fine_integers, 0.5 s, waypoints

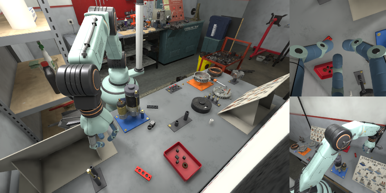R 508 -287 245, 0 1 -100, -66 75 1, 18, tips 0 -17 147, 15 8 146, -15 8 147. Base. Camera 802 -302 658, -64 41 -65, 55 84 -1
50760,-28745,24452,11051,-29394,-113,1847,0,-1697,14690,1518,844,14640,-1519,842,14667,0,0,0

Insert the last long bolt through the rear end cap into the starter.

53563,-36904,20226,9191,-30042,48,1857,0,-1695,14694,1494,856,14645,-1534,840,14664,-3,-1,0
